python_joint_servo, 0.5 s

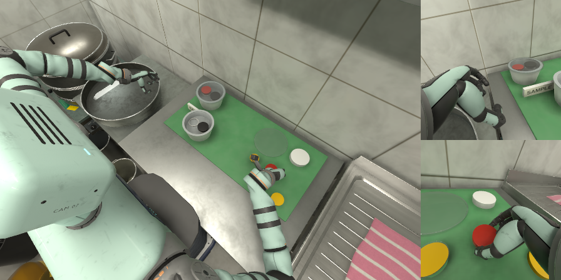R joints 26 41 -40 111 32 -97 142, 500 -207 32, 38 32 -87, 65 -76 0, 30, tips 13 9 104, 13 67 105, 5 36 61. L joints 45 107 -77 110 28 12 100, 432 415 151, 21 -56 -80, -98 -17 -14, 29, tips 13 -11 91, 13 -68 92, 5 -37 63. Torso joints 312. Base. Camera 129 -221 803, 35 34 -87, 66 -75 -3
right.servo_j([0.456, 0.712, -0.703, 1.946, 0.564, -1.688, 2.483])
right.gripper.move(0.030)
right.move_thumb(0.013, 0.009, 0.104)
right.move_index(0.013, 0.067, 0.105)
right.move_middle(0.005, 0.036, 0.061)
left.servo_j([0.794, 1.870, -1.352, 1.919, 0.491, 0.206, 1.750])
left.gripper.move(0.029)
left.move_thumb(0.013, -0.011, 0.091)
left.move_index(0.013, -0.068, 0.092)
left.move_middle(0.005, -0.037, 0.063)
torso.move(0.312)
base.move(0.000, 0.000, 0.000)

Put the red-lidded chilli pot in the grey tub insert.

right.servo_j([0.480, 0.716, -0.691, 1.988, 0.621, -1.752, 2.491])
right.gripper.move(0.015)
right.move_thumb(0.014, 0.020, 0.103)
right.move_index(0.014, 0.055, 0.104)
right.move_middle(0.005, 0.036, 0.056)
left.servo_j([0.796, 1.871, -1.353, 1.920, 0.487, 0.207, 1.755])
left.move_thumb(0.013, -0.010, 0.090)
left.move_index(0.013, -0.068, 0.091)
left.move_middle(0.005, -0.037, 0.062)
